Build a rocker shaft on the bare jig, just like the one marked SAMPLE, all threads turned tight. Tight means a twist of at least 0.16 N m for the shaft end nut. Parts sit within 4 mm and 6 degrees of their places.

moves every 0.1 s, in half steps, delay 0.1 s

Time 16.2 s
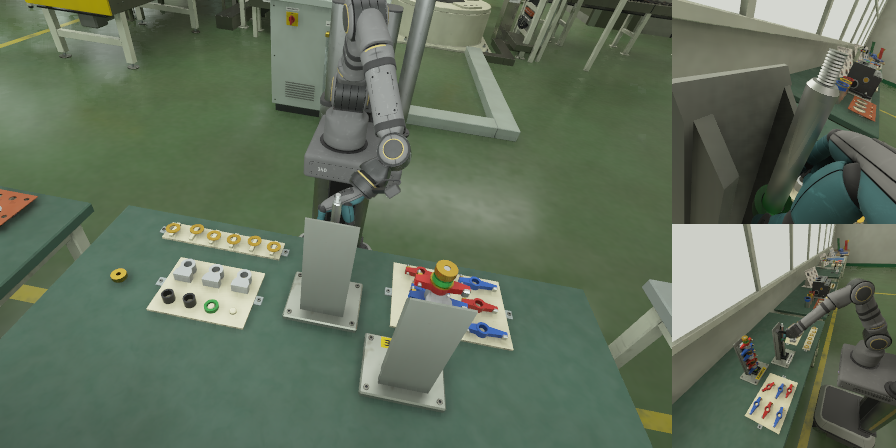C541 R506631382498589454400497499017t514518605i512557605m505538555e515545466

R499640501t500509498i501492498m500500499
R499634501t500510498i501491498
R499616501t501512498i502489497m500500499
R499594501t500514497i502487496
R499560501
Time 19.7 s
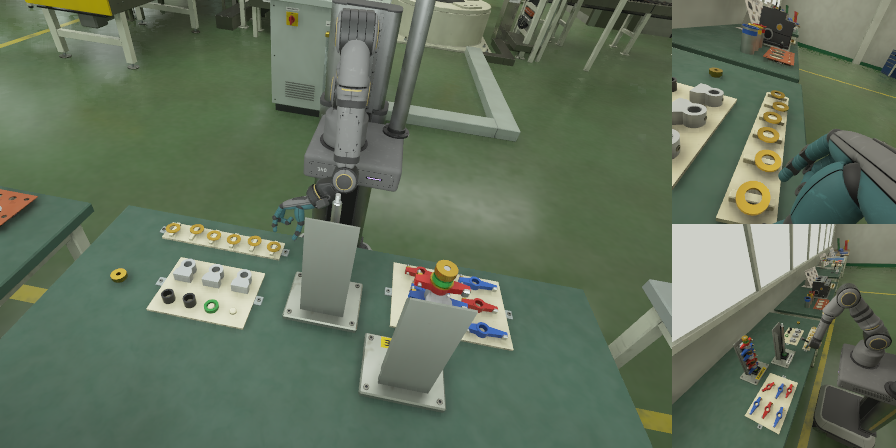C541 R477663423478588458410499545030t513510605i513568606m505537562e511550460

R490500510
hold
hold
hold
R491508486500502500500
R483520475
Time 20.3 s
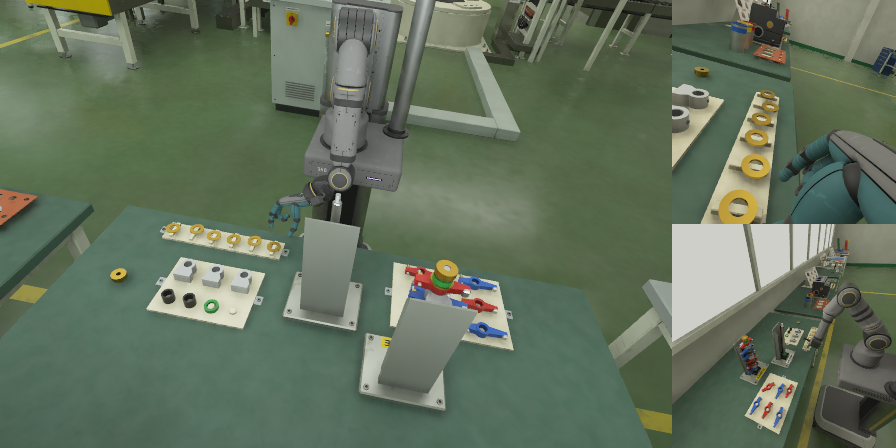C541 R475663425476588459412498547030t513510605i513568606m505537562e510550460

R477532466
R477542466
R483546475501500501500
R490546485
R494534492
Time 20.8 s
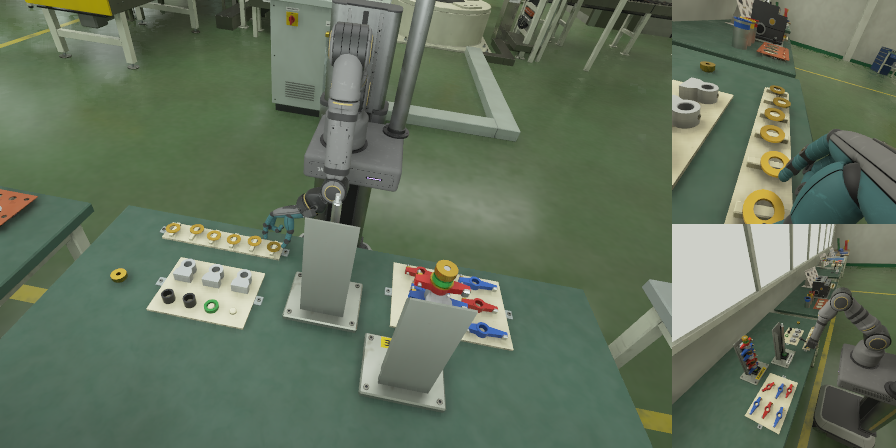C541 R472670420476588460412498548030t513510605i513568606m505537562e508556455

hold
hold
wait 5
R501500501
hold
hold
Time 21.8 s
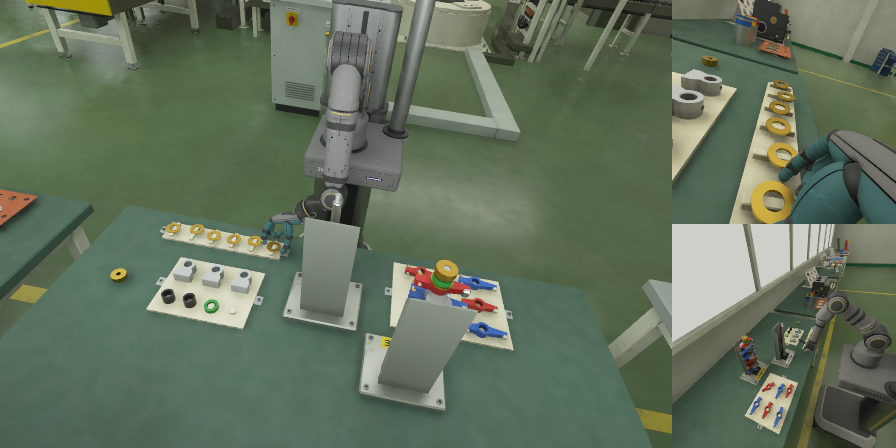C541 R471673419475588460412497548030t513510605i513568606m505537562e508560452

hold
hold
Rt500504500i500495500
hold
Rt500504500i500495500
Rt500504500i500496500
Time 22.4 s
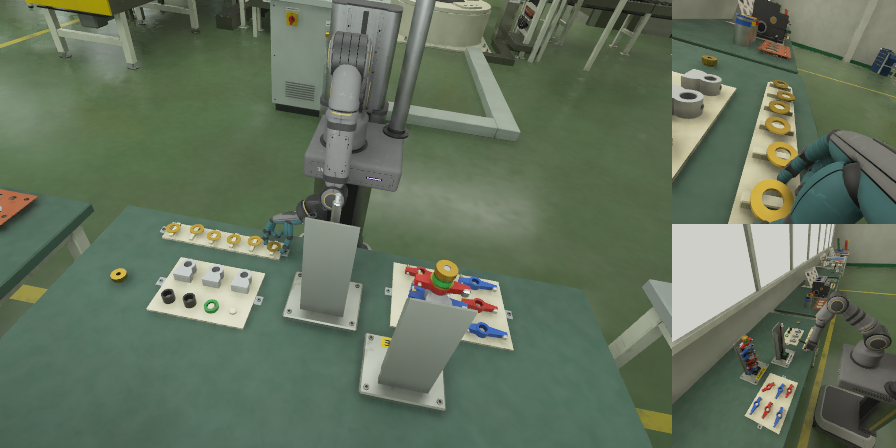C541 R472673419475588460412497548025t513513605i513564606m505537562e508560452

Rt500504500
Rt500501500i500497500
Rt500503499i500495499m500500499
Rm500500497
Rt500505499i500494499
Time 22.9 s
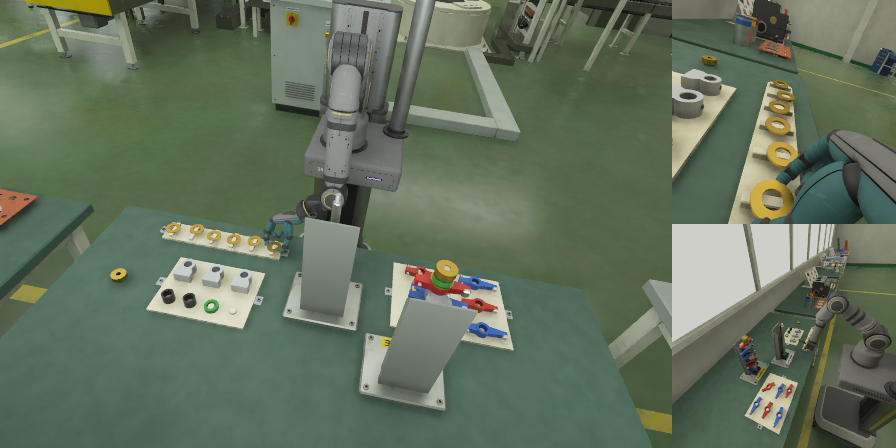C541 R472673419475588460412497548022t513515605i513561606m505537562e508560452

Rm500500497
hold
Rm500500498
R499488499
R501470499
R506448494500498500500
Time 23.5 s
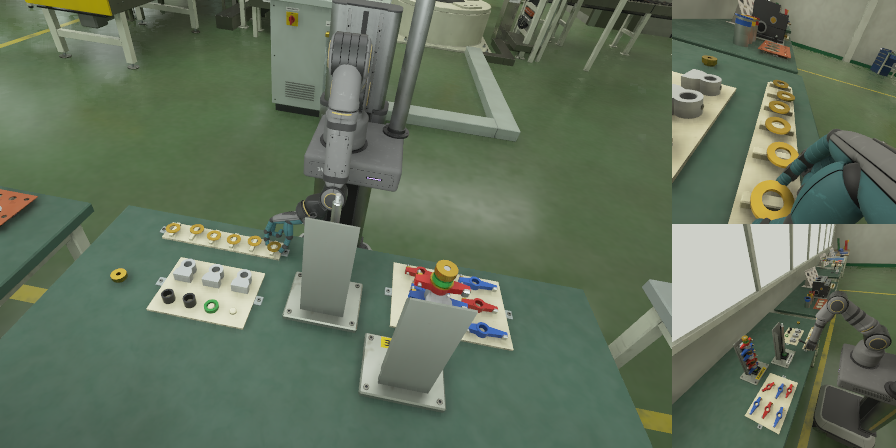C541 R472673419475588460412497548021t513515604i512560605m506537558e508559452

R515426484500494500500
R525408471501488499500
R536390460501482499500
R542376454500480500500
R546370450500478500500
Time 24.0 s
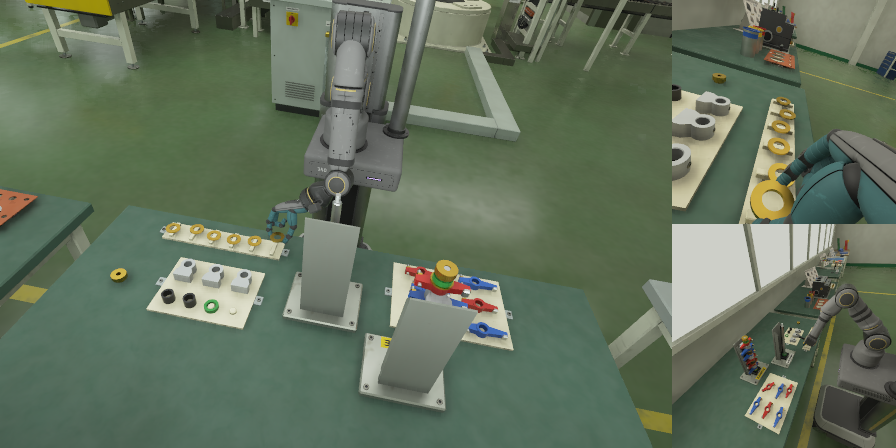C541 R475660416478588459410498544021t513515604i512560605m506537557e509550460

R549366450500478500500
R549366447500476500500
R550364445500476500500
R550364445500476500500
R551366447500476500500
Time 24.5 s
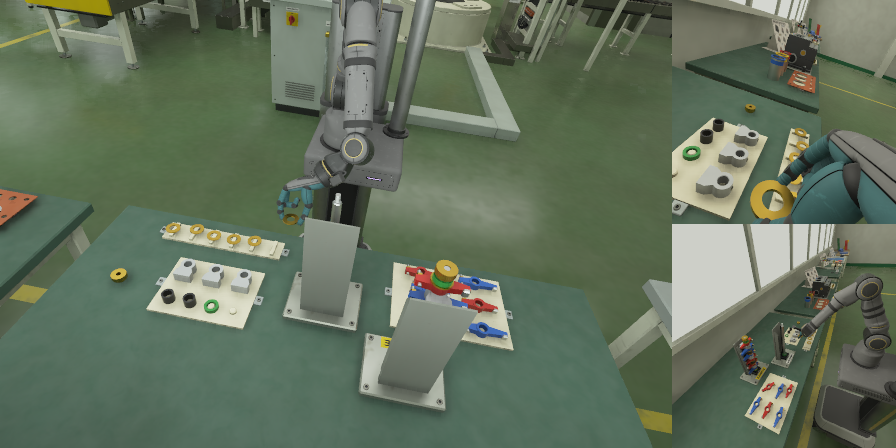C541 R484635406484588456405498530021t513515604i512560605m506537557e512539476

R550366448500476500500
R549366447500476500500
R549364447500476500500
R553372442499476499500
R560386435499474499500
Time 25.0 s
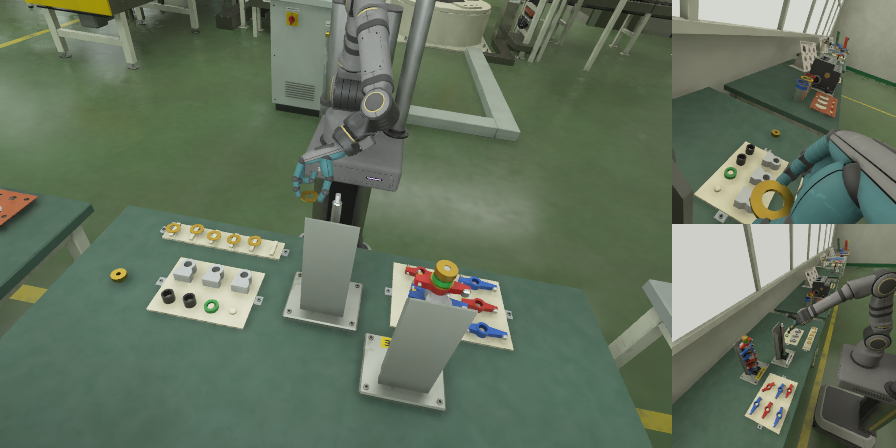C541 R494609396491589454401497515021t513515604i512560605m506537557e514536486

R562420432500476500500
R558462437500478500500
R546494450500484500500
hold
hold
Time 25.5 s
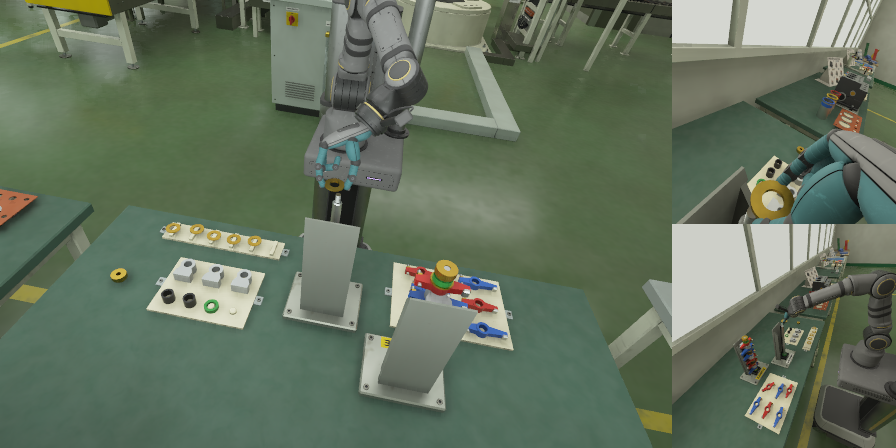C541 R505595384498589454400498500021t513515604i512560605m506537557e515537483

R503502494
hold
hold
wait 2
R496510499
R494520497
